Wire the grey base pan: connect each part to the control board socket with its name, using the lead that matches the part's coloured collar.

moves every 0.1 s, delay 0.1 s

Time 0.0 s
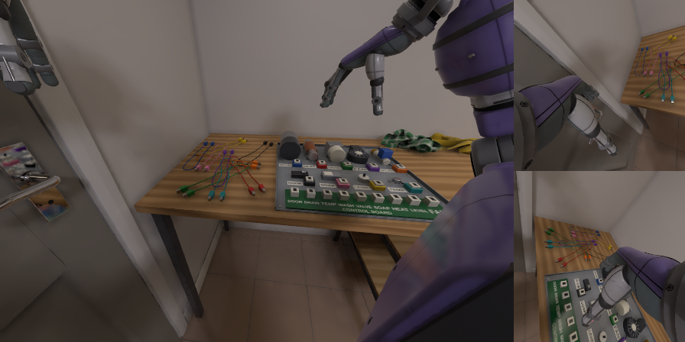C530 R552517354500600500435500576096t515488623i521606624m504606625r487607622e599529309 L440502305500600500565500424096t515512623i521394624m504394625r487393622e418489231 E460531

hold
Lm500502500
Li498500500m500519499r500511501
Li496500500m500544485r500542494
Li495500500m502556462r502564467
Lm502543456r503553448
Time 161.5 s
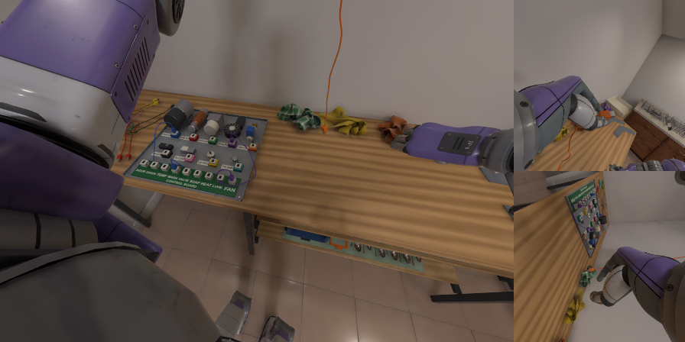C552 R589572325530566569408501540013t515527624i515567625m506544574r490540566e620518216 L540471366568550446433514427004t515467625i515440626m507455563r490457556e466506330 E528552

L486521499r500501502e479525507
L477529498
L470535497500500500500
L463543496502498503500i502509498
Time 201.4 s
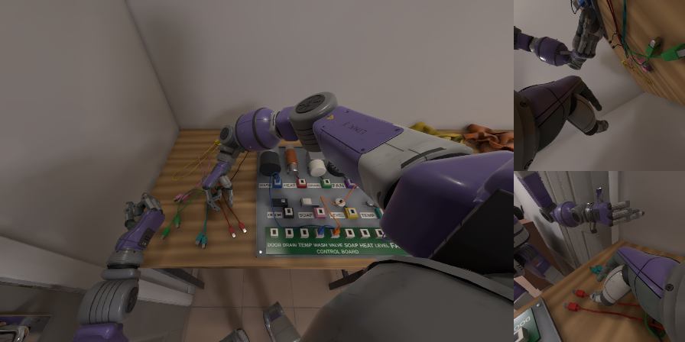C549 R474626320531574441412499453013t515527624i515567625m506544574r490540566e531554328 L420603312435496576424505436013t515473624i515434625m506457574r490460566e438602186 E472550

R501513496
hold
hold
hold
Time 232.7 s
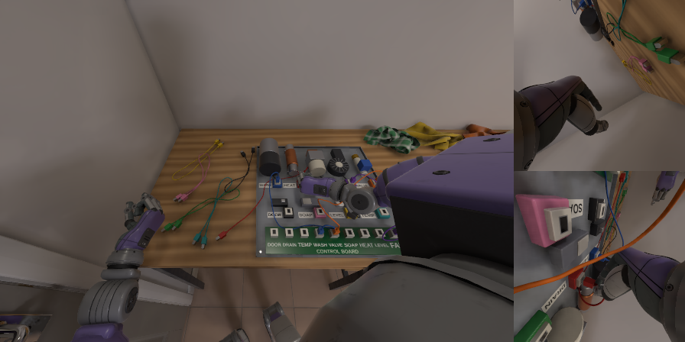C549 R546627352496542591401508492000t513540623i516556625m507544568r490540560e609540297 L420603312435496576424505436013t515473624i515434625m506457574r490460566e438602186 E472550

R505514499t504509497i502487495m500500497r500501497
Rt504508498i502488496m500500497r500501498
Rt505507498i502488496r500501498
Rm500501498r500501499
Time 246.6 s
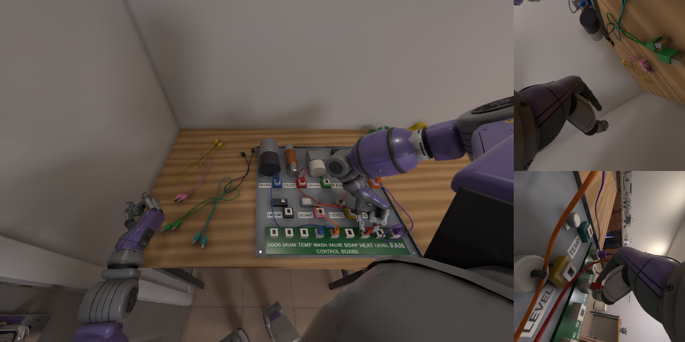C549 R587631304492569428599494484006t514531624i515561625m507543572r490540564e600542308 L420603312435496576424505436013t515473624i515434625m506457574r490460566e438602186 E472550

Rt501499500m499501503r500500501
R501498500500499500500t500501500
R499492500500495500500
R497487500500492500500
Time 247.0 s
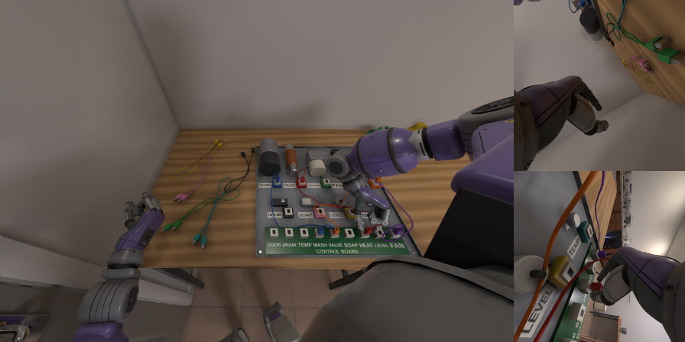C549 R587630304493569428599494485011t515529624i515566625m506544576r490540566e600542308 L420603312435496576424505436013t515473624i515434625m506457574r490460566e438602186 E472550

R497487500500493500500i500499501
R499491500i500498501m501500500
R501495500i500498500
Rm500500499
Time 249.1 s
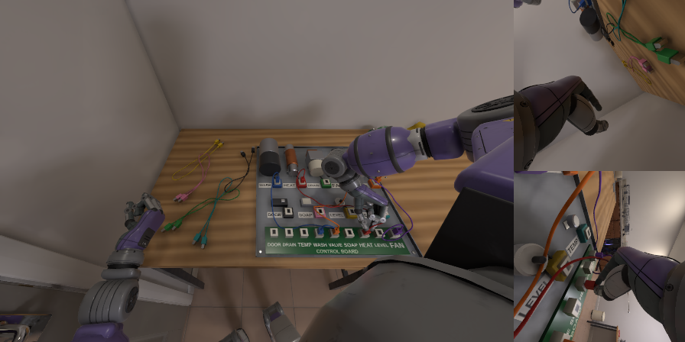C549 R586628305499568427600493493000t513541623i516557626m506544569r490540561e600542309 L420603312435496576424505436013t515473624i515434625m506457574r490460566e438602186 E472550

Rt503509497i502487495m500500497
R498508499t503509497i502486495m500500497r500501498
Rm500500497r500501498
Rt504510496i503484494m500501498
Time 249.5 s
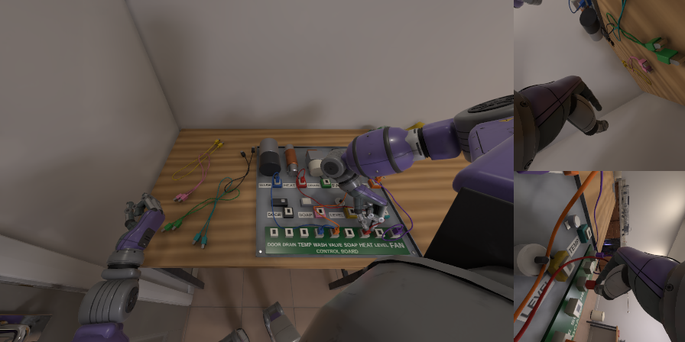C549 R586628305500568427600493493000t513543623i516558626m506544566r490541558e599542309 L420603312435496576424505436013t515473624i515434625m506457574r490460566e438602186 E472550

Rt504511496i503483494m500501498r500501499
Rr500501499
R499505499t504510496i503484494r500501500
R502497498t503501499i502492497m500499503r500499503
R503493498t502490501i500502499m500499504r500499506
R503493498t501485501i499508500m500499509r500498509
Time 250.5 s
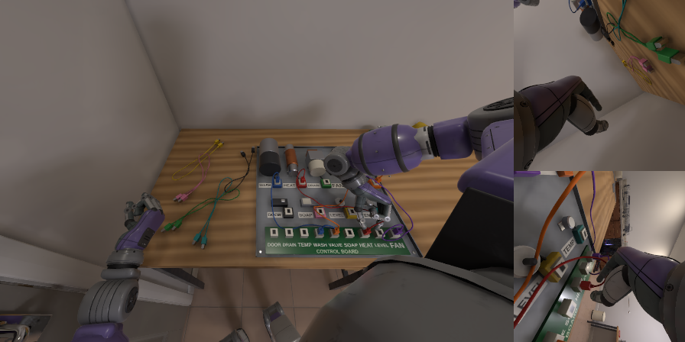C549 R586625305499569427600494493013t515527624i515565625m506544571r490540565e602540307 L420603312435496576424505436013t515473624i515434625m506457574r490460566e438602186 E472550

R496471515499499501500t500501500m500500502
R487466510498498503500i499502500m500500502
R476467505497494507500e501488501
R468471505494487515500i497501499
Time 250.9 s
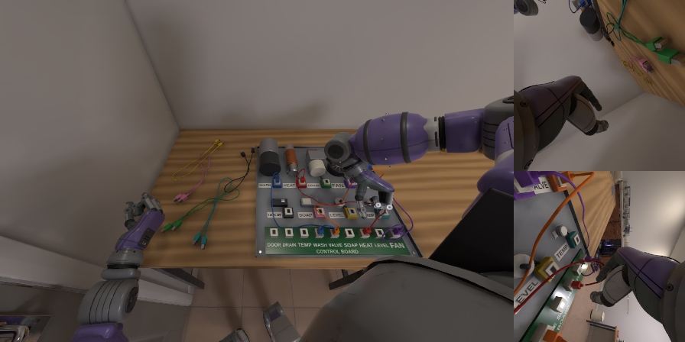C549 R584616309498568427600497494013t515527624i517567626m506543573r490540566e603538305 L420603312435496576424505436013t515473624i515434625m506457574r490460566e438602186 E472550

R461484504492481522500i499499500
R461494502490479524500i500499500
R460497502490479525500
R461499502491480525500
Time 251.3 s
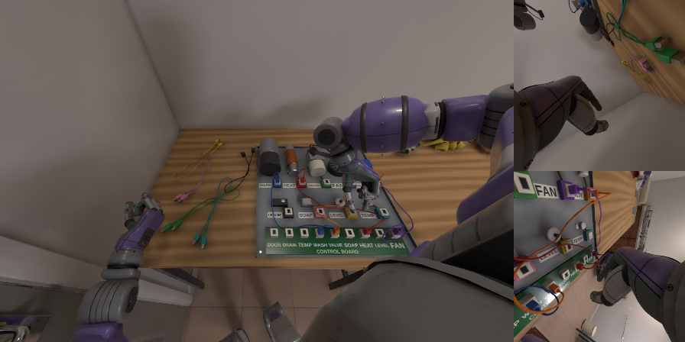C549 R569607310498560420595525517013t515527624i515567626m506543574r490540566e601535309 L420603312435496576424505436013t515473624i515434625m506457574r490460566e438602186 E472550

R461500502491480525500
R461501502491480525500
R460502502491479525500
R460503502492479525500
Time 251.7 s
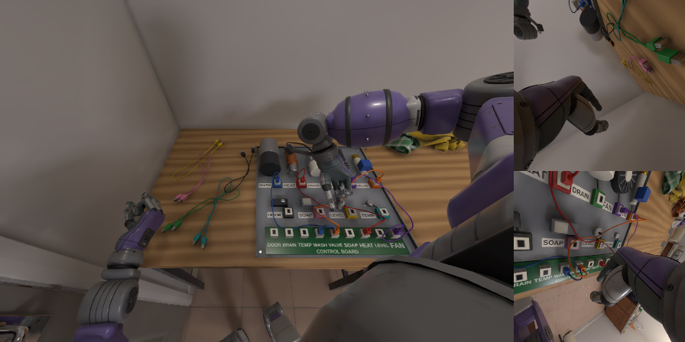C549 R553606311504549413572559537013t515527624i515567625m506543574r490540566e595536314 L420603312435496576424505436013t515473624i515434625m506457574r490460566e438602186 E472550

R460504502492479525500
R461505502493480525500e482502512
R460505501493479526500e481502512
R460505501494480526500
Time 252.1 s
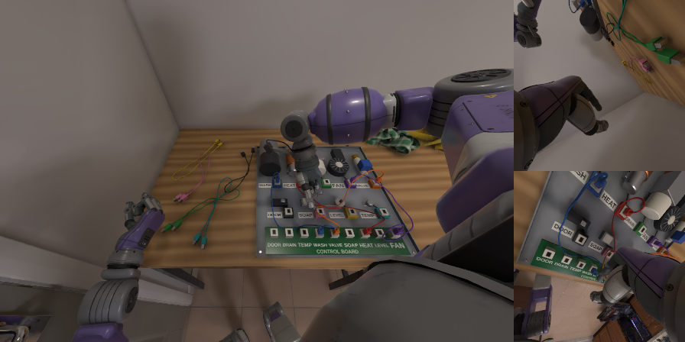C549 R537608312515542411534583545013t515527624i515567625m506543574r490540566e587537320 L420603312435496576424505436013t515473624i515434625m506457574r490460566e438602186 E472550

R460506501494480526500
R460506501495480527500
R460506500495481527500
R459507500496481527500
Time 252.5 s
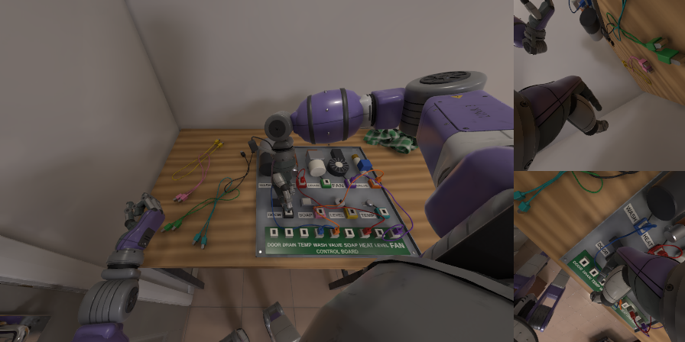C549 R520610312526542413487591540013t515527624i515567625m506543574r490540566e579540324 L420603312435496576424505436013t515473624i515434625m506457574r490460566e438602186 E472550

R458508501497482528500
R458508501498483529500
R459509500498483529500
R458510500499484530500e481517502
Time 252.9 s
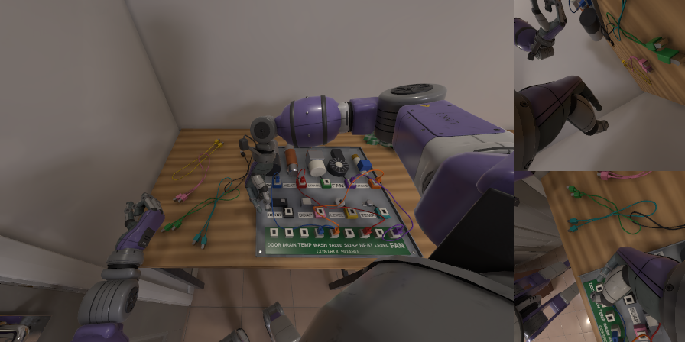C549 R503613313531550419444578526013t515527624i515567625m506543574r490540566e571547326 L420603312435496576424505436013t515473624i515434625m506457574r490460566e438602186 E472550

R457511500500486531500
R456512500502487531500
R456514499503488532500
R455516498504490532500
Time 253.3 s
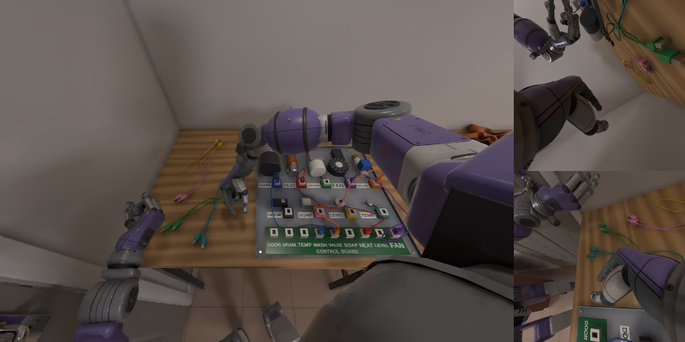C549 R485618313524562425412546510012t515527624i515567625m506543574r490540566e563555327 L420603312435496576424505436013t515473624i515434625m506457574r490460566e438602186 E472550

R456519498504492530500
R460521497504495523500
R467522497503498515500e477522491
R477521496502500508500e481515494
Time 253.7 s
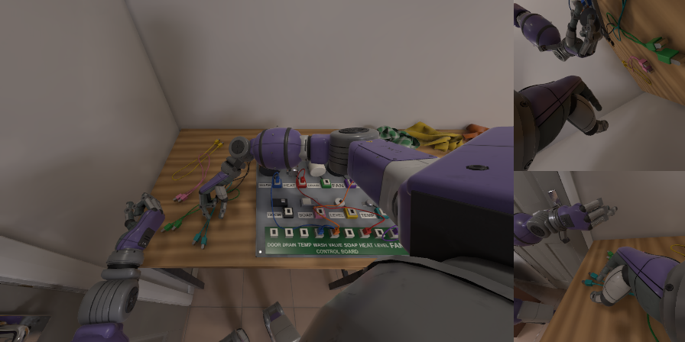C549 R466626312505572430400507500012t515527624i515567625m506543574r490540566e553568323 L420603312435496576424505436013t515473624i515434625m506457574r490460566e438602186 E472550

R487517496
R496508498
R500503499
hold
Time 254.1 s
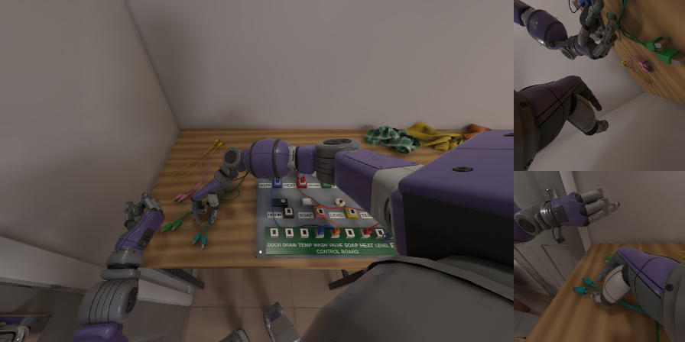C549 R459632311500573432400500499012t515527624i515567625m506543574r490540566e547572321 L420603312435496576424505436013t515473624i515434625m506457574r490460566e438602186 E472550

R500500500
R501502496
R504506484
R505510475
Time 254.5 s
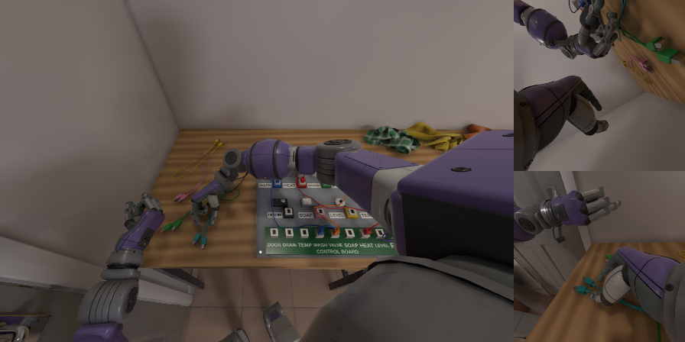C549 R459633310500573432400500500012t515527624i515567625m506543574r490540566e547573320 L420603312435496576424505436013t515473624i515434625m506457574r490460566e438602186 E472550

R504513476
R502514482
R500512489
R499510493t500504500
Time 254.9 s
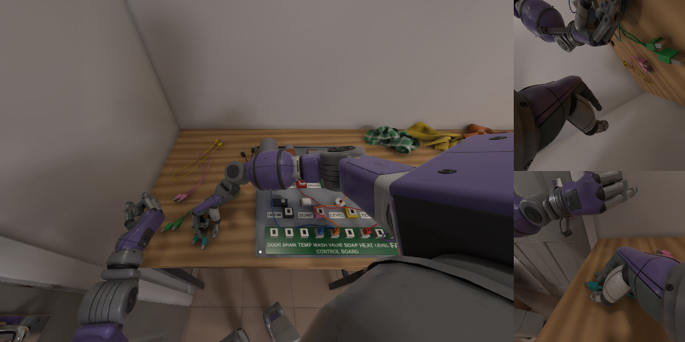C549 R461638301500573432400500500012t515527624i515565625m506543574r490540566e550576318 L420603312435496576424505436013t515473624i515434625m506457574r490460566e438602186 E472550

R496504498
R495503500t500504500i499502500
Rt500504500
hold
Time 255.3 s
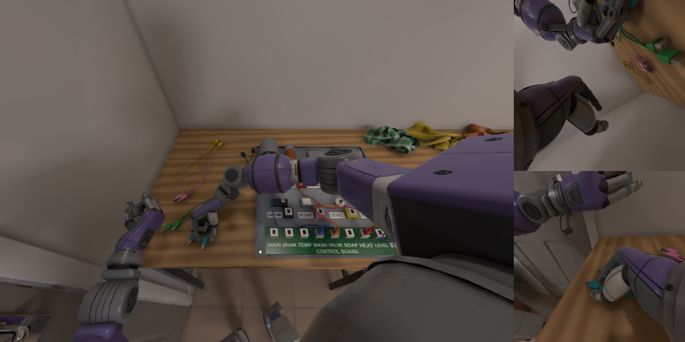C549 R459639300500573432400500500008t516531624i515565625m506543574r490540566e549577317 L420603312435496576424505436013t515473624i515434625m506457574r490460566e438602186 E472550

Rt499504500
Rt499504500
Rt499502500i500499500
Rt499492500i500501501
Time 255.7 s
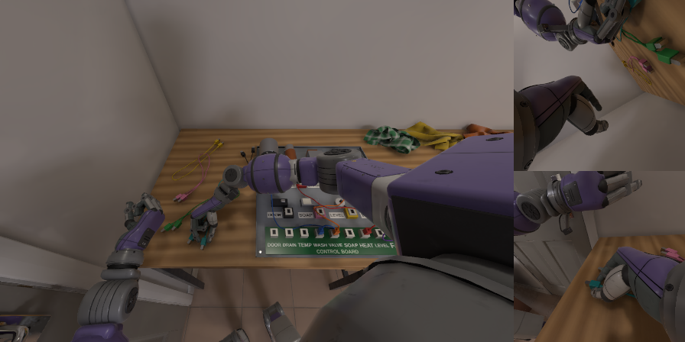C549 R459639300500573432400500500005t516535625i515565625m506543574r490540566e549577317 L420603312435496576424505436013t515473624i515434625m506457574r490460566e438602186 E472550

Rt498489500
Rt498489499
Rt498492500
Ri499501500
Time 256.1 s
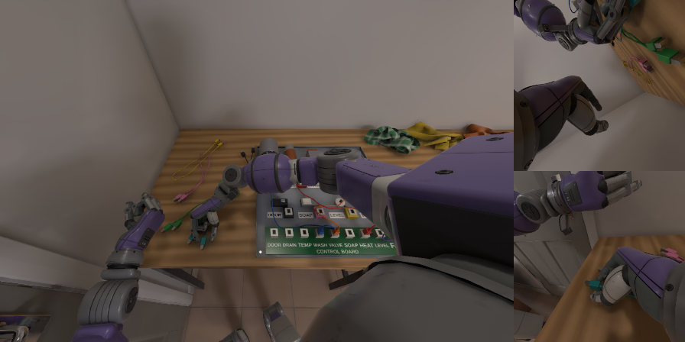C549 R459639300500573432400500500014t515526624i515566626m506543574r490540566e549577317 L420603312435496576424505436013t515473624i515434625m506457574r490460566e438602186 E472550

hold
R500496499t499499500
R500489500t499500500i500502499
R500486507t500503500i500500499
R500488518t500504500e497490506
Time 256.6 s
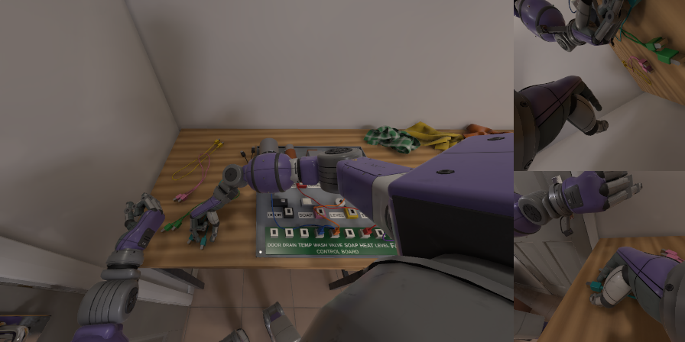C549 R459637300500573432400500500017t514523624i515567626m506543574r490540566e549576318 L420603312435496576424505436013t515473624i515434625m506457574r490460566e438602186 E472550

R500491525t501504500e494491506
R499491527
R500494519
R500496509
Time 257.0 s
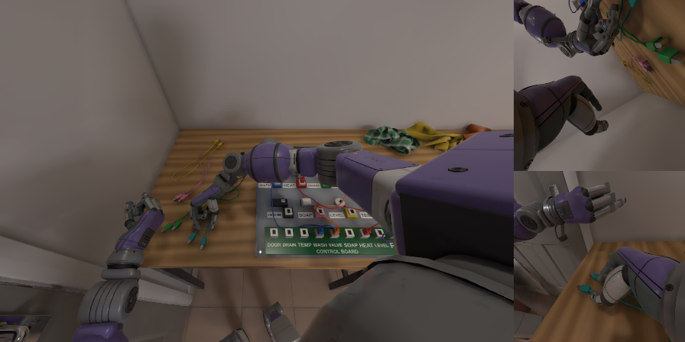C549 R459633309500573432400500500013t515527624i515566625m506543574r490540566e548573320 L420603312435496576424505436013t515473624i515434625m506457574r490460566e438602186 E472550

hold
hold
R500505487500502500500
R500510475500505500500
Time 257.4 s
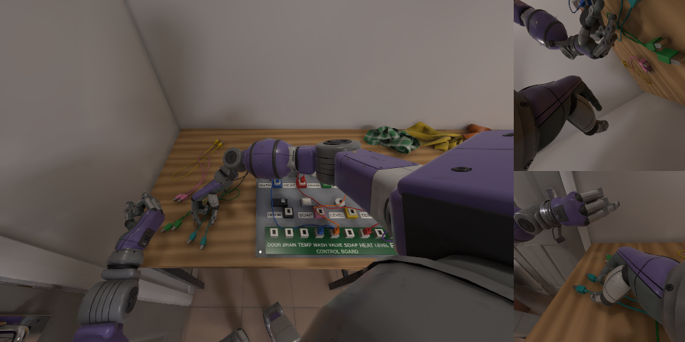C549 R459632311500573432400500500012t515527624i515566625m506543574r490540566e547572321 L420603312435496576424505436013t515473624i515434625m506457574r490460566e438602186 E472550

R500514473500505500500
R500515478500504500500
R500513486
R500510493t500501500i500499500
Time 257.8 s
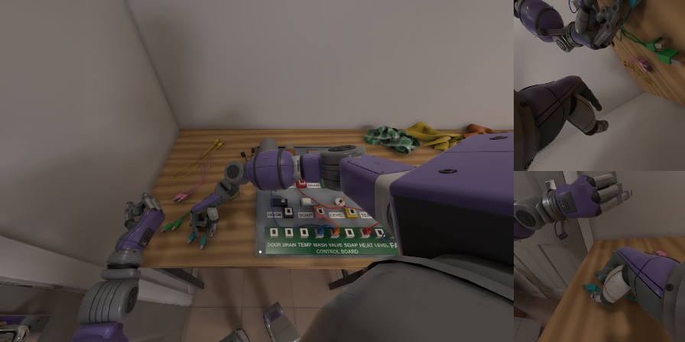C549 R459637301496573432400500506012t515527624i515566625m506543574r490540566e551576318 L420603312435496576424505436013t515473624i515434625m506457574r490460566e438602186 E472550

Rt500504500i500497500
R500502499
Rt499504500i500497500
Rt499504500i500497500
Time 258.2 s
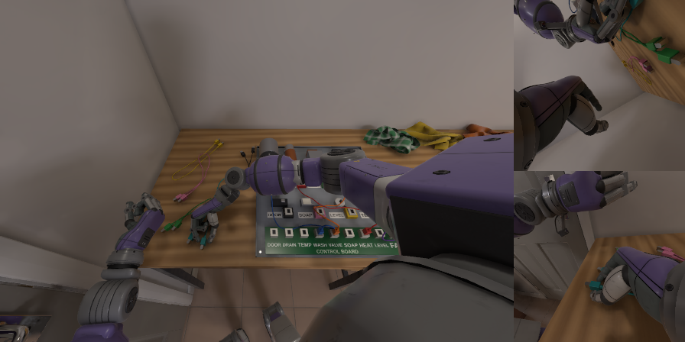C549 R459640300496573432400500506009t516529624i515564625m506543574r490540566e551577317 L420603312435496576424505436013t515473624i515434625m506457574r490460566e438602186 E472550

Rt499504500i500497500
Rt499504500i501496501
Rt499505500
Rt498505500i500495500
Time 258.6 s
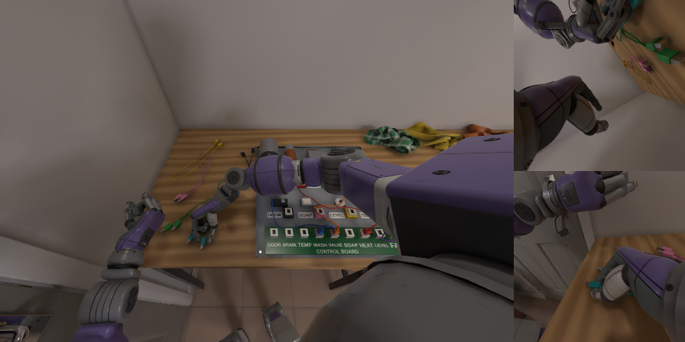C549 R459640300496573432400500506004t516533625i515562625m506543574r490540566e551577317 L420603312435496576424505436013t515473624i515434625m506457574r490460566e438602186 E472550

Rt499502499i500497499
Rt499506498i501493498m500500499r500500499
Rt500510496i502489496m500500497r500500497
Rt500512496i502488496
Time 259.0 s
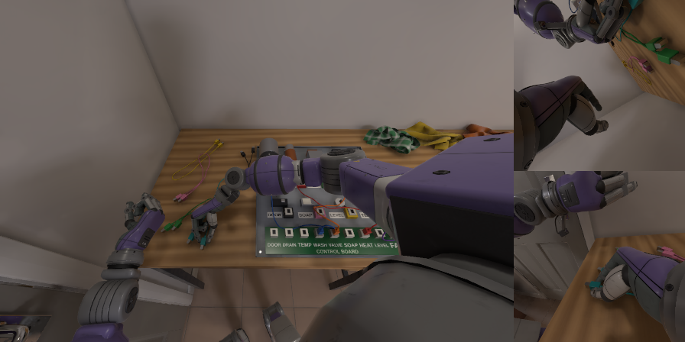C549 R459640300496573432400500506002t516534625i516559626m506543574r490540565e551577317 L420603312435496576424505436013t515473624i515434625m506457574r490460566e438602186 E472550

Rt500513496m500500497r500500497
Rm500500497r500500497
Rm500500497
Rm500500497r500500497
R500500500
R500495500m500500497r500501497
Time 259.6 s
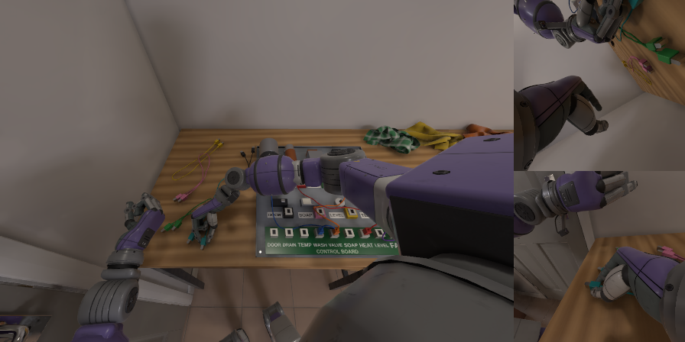C549 R459640299496573432400500506001t517535624i516559625m507544568r490540560e551577317 L420603312435496576424505436013t515473624i515434625m506457574r490460566e438602186 E472550

R500488500t499510497i501490497m500500497
R500477500t500507498i501494498m500500497e506486509
R501469499t500505498i500495498m500501499r500502500e509482511
R505463495499501499500r500501501e514479511
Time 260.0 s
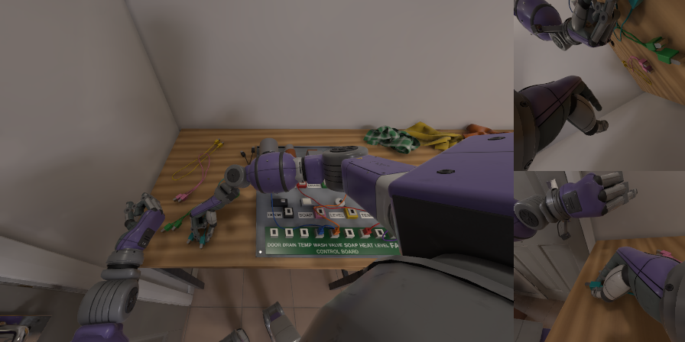C549 R459635299496573432400500506001t516535624i516559626m507544565r490541557e552574319 L420603312435496576424505436013t515473624i515434625m506457574r490460566e438602186 E472550

R510460490497501497500t501507498i501493498m500500501e517477511
R516463490492503488500t501508498i501492498
R521471494486506479500t501509498i502491498m500500499r500501499
R524477498484508474500t501510498i502489497
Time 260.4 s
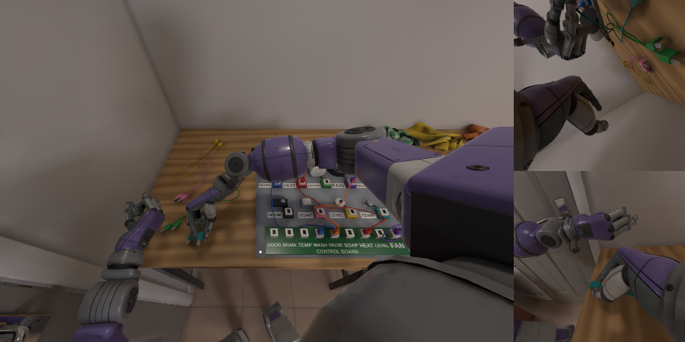C549 R463619296499570429401507508002t516535624i516560626m507544565r490542558e558565324 L420603312435496576424505436013t515473624i515434625m506457574r490460566e438602186 E472550

R524483500485509473500t501511497i502488496m500501498r500501498
R525485501486510472500t501510497i501489496
R525488501487510472500t501511496i501488496
R525490502488511471500t501508498i501492498e504481505
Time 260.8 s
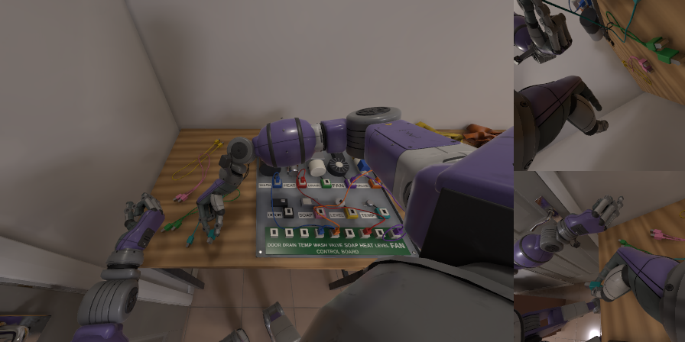C549 R473610295512551415412546515002t516535625i516559626m507545563r490543556e561556327 L420603312435496576424505436013t515473624i515434625m506457574r490460566e438602186 E472550

R525492502490511471500t501509497i501491497
R525493503492511471500t501510497i502490497
R526494503493512471500t501509497
R525495503495512472500t501510497
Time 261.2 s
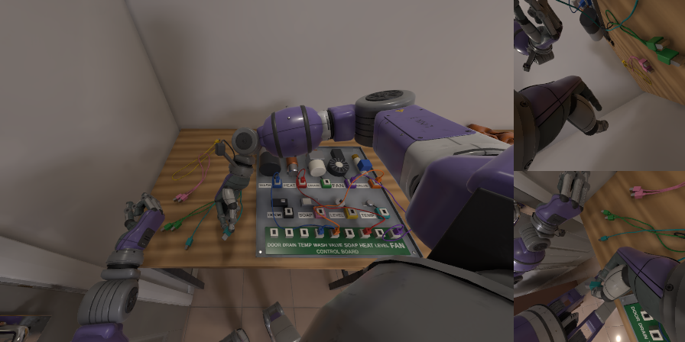C549 R484606296514532406442579518002t516535624i516559626m507545563r490543556e564549328 L420603312435496576424505436013t515473624i515434625m506457574r490460566e438602186 E472550

R525496504496512471500t501511497i501489496
R526497504497513470500t501510497i501490496
R526497503498513470500t500512497i501488496e504485501
R526498503499513471500t500512496i502488496m500500499e504485501
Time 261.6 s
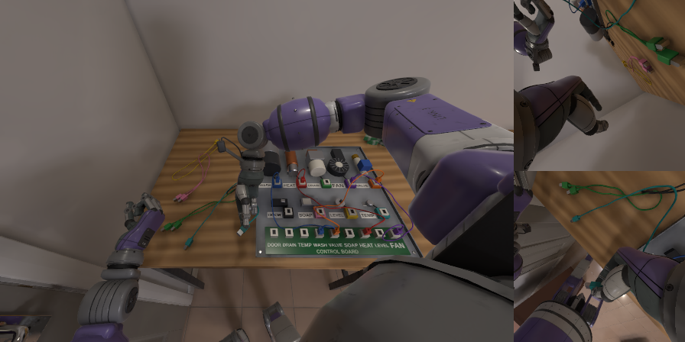C549 R495604297507521402483597519002t516535624i516559626m507545563r490543556e567544329 L420603312435496576424505436013t515473624i515434625m506457574r490460566e438602186 E472550

R526498504501513470500
R526500504502513470500t501510497i502489497
R526499504503513471500t501511496i502488496
R525501504504512471500t501510497i502489496
